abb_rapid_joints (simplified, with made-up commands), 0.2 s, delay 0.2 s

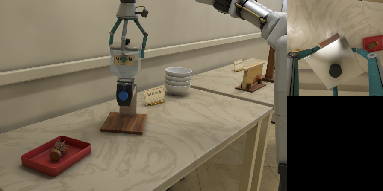R joints 120 37 -102 76 107 -97 -18, 698 -277 298, 1 1 -100, 56 83 1, 116, tips 0 -67 199, 50 30 200, -58 34 199. Torso joints 266. Base. Camera -4 729 526, 50 -81 -30, -85 -53 4
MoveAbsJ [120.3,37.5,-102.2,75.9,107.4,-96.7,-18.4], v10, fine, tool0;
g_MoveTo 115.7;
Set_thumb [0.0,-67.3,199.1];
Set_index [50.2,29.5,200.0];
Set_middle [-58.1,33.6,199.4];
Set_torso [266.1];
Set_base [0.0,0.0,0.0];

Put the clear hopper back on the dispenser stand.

MoveAbsJ [119.7,37.9,-102.2,76.7,107.0,-96.1,-18.1], v20, fine, tool0;
g_MoveTo 100.7;
Set_thumb [-2.0,-39.5,199.0];
Set_index [31.2,16.5,198.0];
Set_middle [-26.0,5.5,196.5];
Set_base [0.0,-0.1,0.0];
